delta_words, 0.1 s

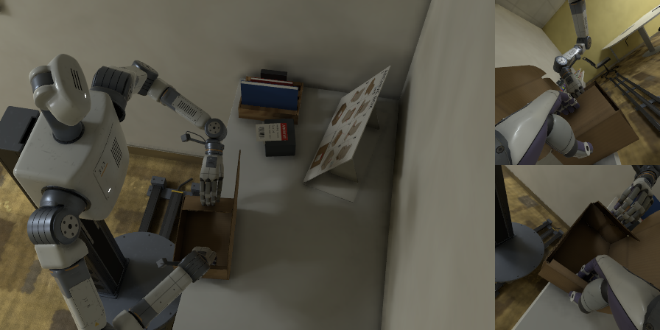R -202 1755 681, -1 98 -18, 9 18 98, 7, tips 16 34 124, 20 56 124, 5 56 123, -12 58 120, -28 56 110. L -181 1691 925, -5 87 -50, 8 50 86, 71, tips 15 -4 125, 21 -90 126, 4 -90 125, -12 -91 122, -28 -92 108. Camera 1793, -2 85 52, 100 3 0

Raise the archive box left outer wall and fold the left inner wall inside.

R down 6 near 2 tipaway 0 close 7t503529487i501487494m500493497r500500500l500500500 L down 26 near 12 tipnear 2 close 2t500497500i500502500m500502501r500502500l500502501
